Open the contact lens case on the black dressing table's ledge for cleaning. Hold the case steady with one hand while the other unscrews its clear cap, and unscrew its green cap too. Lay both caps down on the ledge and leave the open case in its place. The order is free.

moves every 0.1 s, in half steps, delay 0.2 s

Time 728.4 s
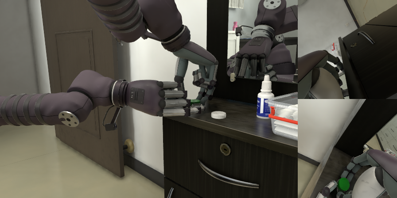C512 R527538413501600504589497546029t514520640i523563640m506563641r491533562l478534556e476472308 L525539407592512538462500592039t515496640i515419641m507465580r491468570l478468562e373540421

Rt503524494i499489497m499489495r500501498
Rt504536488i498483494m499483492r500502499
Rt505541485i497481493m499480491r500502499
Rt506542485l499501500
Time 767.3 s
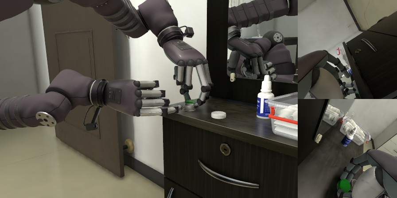C512 R527538414504600499553497415021t515525639i524559640m506562640r490536558l477535552e464474355 L513538405592512536464500593030t515491640i515426640m507465580r491468570l478468562e364547427

L501498499
L507498498500498500500
L513500498500496500500
L517500499501494501500
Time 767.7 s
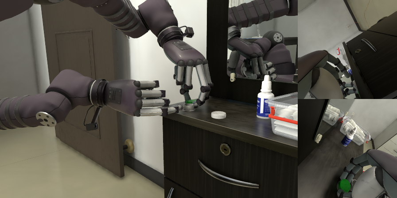C512 R527538414504600499553497415021t515525639i524559640m505562640r490536558l477536552e464474355 L513538405592512536464500593030t515491640i515426640m507465580r491468570l478468562e364546427

L520500502501494501500
L521500500501494501500
L524500503500494500500
L523498505500494500500
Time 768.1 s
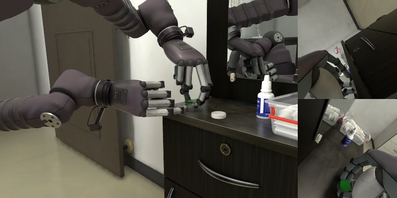C512 R527538414504600499553497415021t515525639i524559640m505562640r490536558l477536552e464474355 L516539405591512539461499592030t515491640i515426640m507465580r491468570l478468562e366547424

L523498505500494500500
L522498506500494500500
L519498506
L515498508501496499500
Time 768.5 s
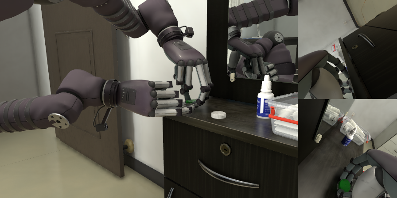C512 R527538414504600499553497415021t515525639i524559640m505562640r490536558l477536552e464474355 L520539406590513542458499591030t515491640i515426640m507465580r491468570l478468562e370547421

hold
hold
hold
Lt500495500i500505500
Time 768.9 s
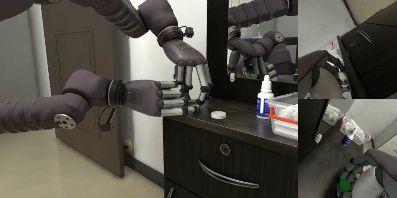C512 R527538414504600499553497415021t515525639i524559640m505562640r490536558l477536552e464474355 L523539407589512544456499590030t515491640i515426640m507465580r491468570l478468562e373547419

hold
Lt500499500i500501500
Lt501491499i501508498m500500499r500500499l500500499
Lt500499500i500501500m500500501r500500501l500500501
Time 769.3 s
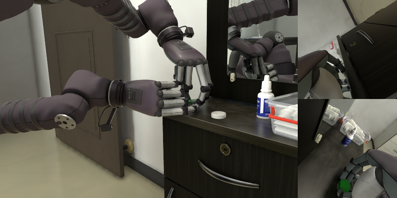C512 R527538414504600499553497415021t515525639i524559640m505562640r490536558l477536552e464474355 L523539408589512544456499590024t515487640i515430640m507465580r491468570l478468562e373547418

Lt501492499i501511498m500500499r500500499l500500499
Lt499503500i499498501m500500501r500500501l500500501
Li499497501
Rt500530490i498487495 Li499495501
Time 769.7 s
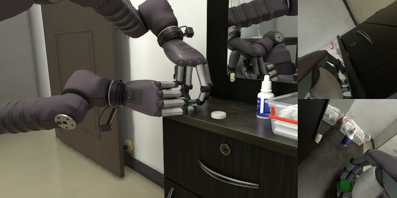C512 R527538414504600499553497415021t516524639i524559640m505561640r490536558l477536552e464474355 L523539407589512544456499590017t516482639i516435640m507465579r491468569l478468562e373547418

Rt500528491i498488496m501485494
Li501500500
Ri497489496 Li500501500
hold
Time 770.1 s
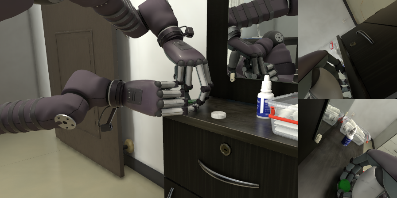C512 R527538414504600499553497415021t515524639i524558640m507562641r490536558l477536552e464474355 L523539408589512544456499590023t515485640i515430641m507465580r491468570l478468563e373547418

hold
R499498499500504500500 L499498501500502500500
R499498499500506500500 L499498501500506500500
R499498499500510500500 L497498503500510500500
R497498500499512499500 L496498504500512500500
